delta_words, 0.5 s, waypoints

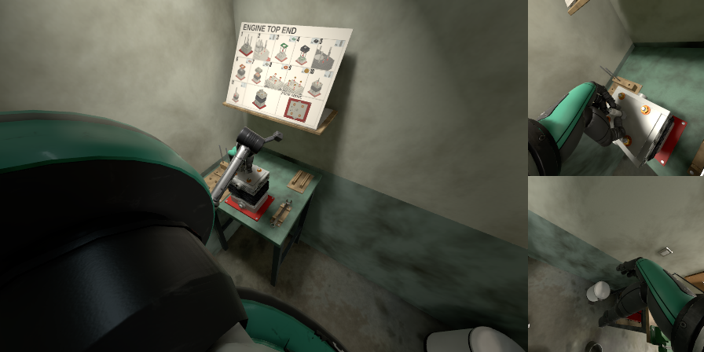R 579 147 -105, 0 100 0, 68 0 73, 96, tips 15 -12 123, 21 106 124, 4 106 125, -13 107 122, -28 104 102. L -72 469 515, 0 100 0, 46 1 -89, 9, tips 18 -30 107, 18 -64 108, 6 -43 74, -10 -40 66, -22 -39 59. Base. Head 43 45. Camera 680, 0 71 71, 100 0 0

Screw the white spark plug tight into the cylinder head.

R right 1t500500500 L right 1 ccw 9 close 9t500494500i501509500m500500500r500499499l500500500 B500500500
